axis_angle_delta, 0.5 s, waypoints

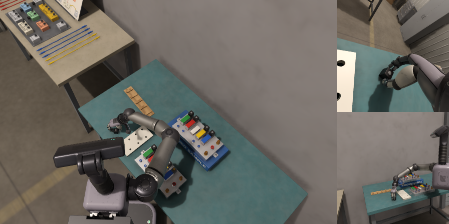R 489 59 880, 0 0 -100, 2 100 0, 34, tips 12 16 104, 20 62 106, 5 62 105, -8 33 55. Base. Camera -231 -223 2323, 51 -2 -86, 2 -100 4

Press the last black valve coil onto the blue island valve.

position: 0.0 0.0 -0.3; rotation: 0.00 0.63 -0.78 0.5; gripper: 2.6; thumb: 0.0 0.5 0.0; index: 0.0 -0.6 0.0; middle: 0.0 -0.4 0.0; ring: 0.0 0.0 0.0
base: 0.1 0.0 0.0
